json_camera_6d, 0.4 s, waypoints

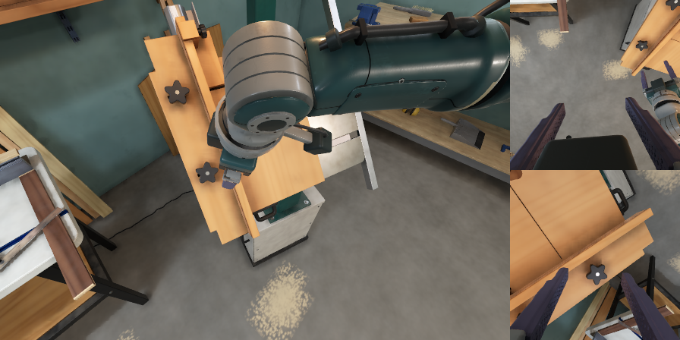R -37 -14 372, -20 21 96, -22 94 -25, 70. L -187 -80 43, 0 61 79, 66 -60 46, 80. Camera 1476, 0 -61 -79
{"right": {"position": [-0.037, -0.014, 0.372], "rotation": [0.955, 0.262, 0.139, -0.223, 0.943, -0.249], "gripper": 0.070}, "left": {"position": [-0.187, -0.080, 0.043], "rotation": [-0.755, -0.519, 0.401, 0.656, -0.596, 0.463], "gripper": 0.080}}

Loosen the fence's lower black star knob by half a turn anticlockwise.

{"right": {"position": [-0.095, 0.007, 0.447], "rotation": [0.950, -0.044, 0.308, 0.021, 0.997, 0.077], "gripper": 0.070}, "left": {"position": [-0.187, -0.080, 0.043], "rotation": [-0.755, -0.519, 0.401, 0.656, -0.597, 0.462], "gripper": 0.080}}
